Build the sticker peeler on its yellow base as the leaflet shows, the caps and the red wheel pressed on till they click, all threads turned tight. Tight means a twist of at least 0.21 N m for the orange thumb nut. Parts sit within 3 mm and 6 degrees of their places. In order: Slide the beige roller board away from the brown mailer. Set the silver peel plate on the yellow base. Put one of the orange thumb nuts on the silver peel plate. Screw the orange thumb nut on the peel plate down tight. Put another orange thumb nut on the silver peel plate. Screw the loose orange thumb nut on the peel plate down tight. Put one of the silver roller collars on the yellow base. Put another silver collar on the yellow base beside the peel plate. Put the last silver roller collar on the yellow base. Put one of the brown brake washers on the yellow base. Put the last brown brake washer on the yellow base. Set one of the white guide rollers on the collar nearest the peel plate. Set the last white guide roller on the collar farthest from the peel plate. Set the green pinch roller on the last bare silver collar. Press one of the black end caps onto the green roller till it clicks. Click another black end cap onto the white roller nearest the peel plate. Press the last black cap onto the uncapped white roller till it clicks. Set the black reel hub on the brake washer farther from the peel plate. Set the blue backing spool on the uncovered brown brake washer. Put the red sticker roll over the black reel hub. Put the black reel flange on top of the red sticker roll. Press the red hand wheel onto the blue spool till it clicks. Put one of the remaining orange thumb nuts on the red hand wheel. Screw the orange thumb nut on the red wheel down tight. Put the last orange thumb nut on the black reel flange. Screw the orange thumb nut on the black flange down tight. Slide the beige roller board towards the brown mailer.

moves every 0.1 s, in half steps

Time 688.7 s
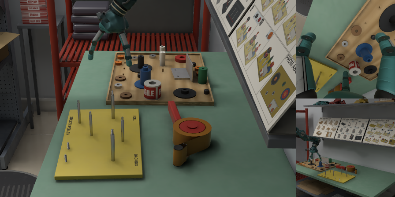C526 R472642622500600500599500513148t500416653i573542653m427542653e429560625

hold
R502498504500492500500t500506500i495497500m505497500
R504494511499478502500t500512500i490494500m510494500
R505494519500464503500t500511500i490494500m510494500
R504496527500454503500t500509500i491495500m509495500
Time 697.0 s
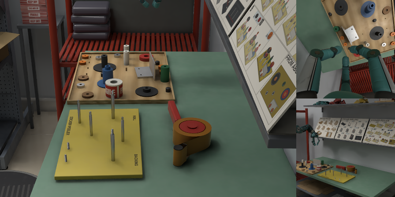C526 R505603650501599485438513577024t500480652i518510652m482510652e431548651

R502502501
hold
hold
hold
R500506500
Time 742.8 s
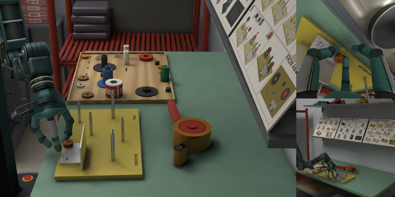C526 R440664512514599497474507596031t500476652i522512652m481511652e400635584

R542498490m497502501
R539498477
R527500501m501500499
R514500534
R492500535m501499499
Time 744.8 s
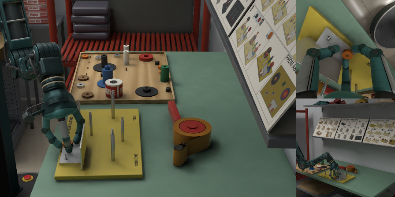C526 R447663512514599496474507596035t500475652i522513652m477513653e403634582

R494500533
R476498514m501499500
R467500509
R468502518t500506499
R476502532t500508498
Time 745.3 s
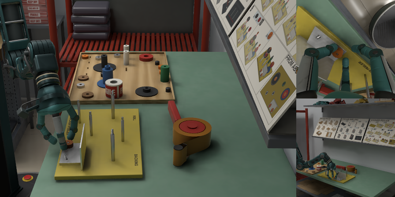C526 R442663516515599496474508596038t500468654i522513652m478513653e400636587

R484500533t500510498
R485500490t500511497
R482500439t500508498
R493502442t500499500
R509502482t500496501
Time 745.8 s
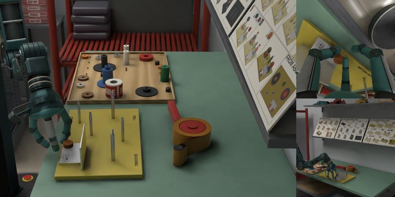C526 R438663511514599497474507596031t500479651i522513652m478513653e399635584

R527500509
R537498505
R542498490m496502501
R537498476m496502501
R523500488
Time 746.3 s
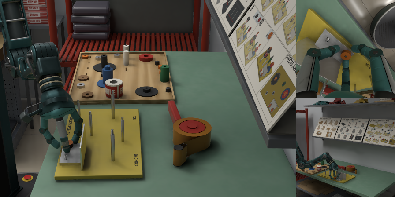C526 R445663511514599497474507596036t500475652i522513652m475514653e402634582

R508500512
Rm502499499
R500498513
hold
hold
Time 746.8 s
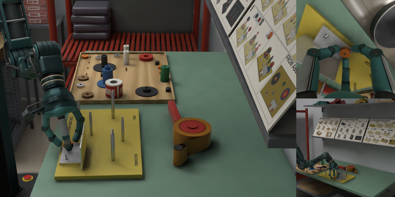C526 R447663512514599496474508596034t500475652i522513652m477513652e403634583

hold
hold
R504500514
R507500523
R495500516
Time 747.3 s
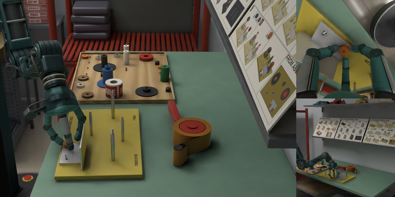C526 R447663515515599496474508596036t500472653i522513652m477513652e403635585

R477502502
R467502506
R465502521t500506498
R475500534t500507498
R484502533t500509497
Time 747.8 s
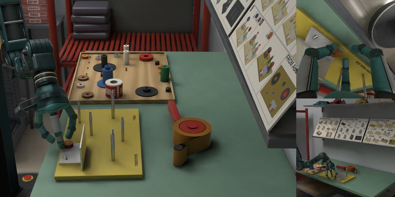C526 R440663518514599496475508596038t500470654i522513652m477513652e399637589

R486502489t500511497
R482500439t500508498
R491500444t500500501
R511500483t500496501
R528500507
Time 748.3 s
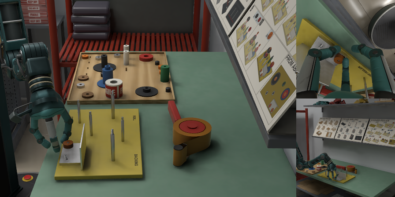C526 R439664512514599497474507596032t500476652i522513652m479512651e399635584

R537498505
R540498489m498501502
R536498478m498501501
R527500501m501499500
R515500533m503498499
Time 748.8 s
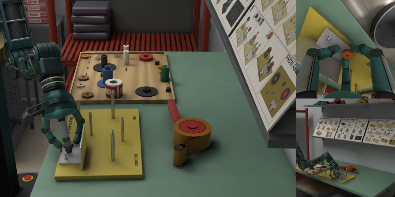C526 R447663512514599497474507596035t500475652i522513652m477513653e403634582

R495500535
R476498514
R467500509
R466502519t500506499
R476502532t500507498
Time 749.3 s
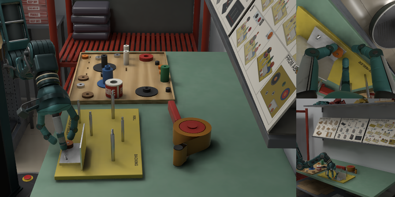C526 R442663516515599496474508596038t500469654i522513652m478513653e400636587

R484502533t500509498
R486500489t500511497
R482500439t500508498
R493500442t500500499
R511502483t500497501
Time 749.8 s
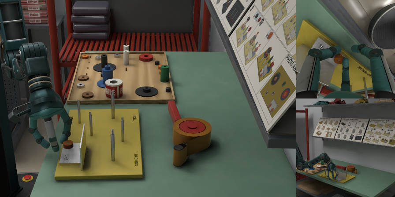C526 R438664511514599497474507596032t500478651i522513652m478512652e399635584

R528498507t500496501
R537498505
R542498490m497502501
R540498476m496502501
R528500500
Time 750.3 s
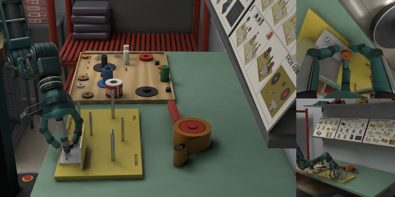C526 R446663510514599496474507596036t500475652i522513652m475514653e403634582

R515500533
R494498536m502499500
R477498515
R467502509
R468502518t500506498
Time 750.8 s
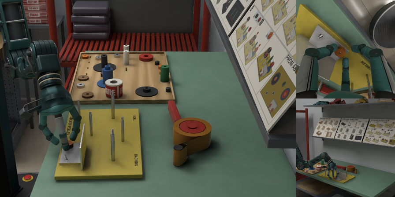C526 R443663515515599496474508596038t500469654i522513652m478513653e401635586

R475502531t500508498
R484500533t500510498
R485500490t500511497
R484500441t500508497
R494500444t500500499
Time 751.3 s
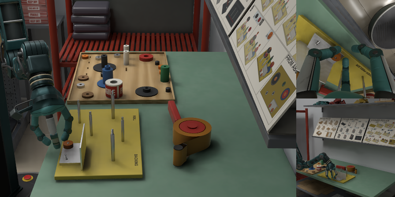C526 R438663512514599496474507596031t500479651i522513652m478513653e399636586

R509502482t500497501
R526500506t500496502
R537498505
R542498490
R542498477m495503501
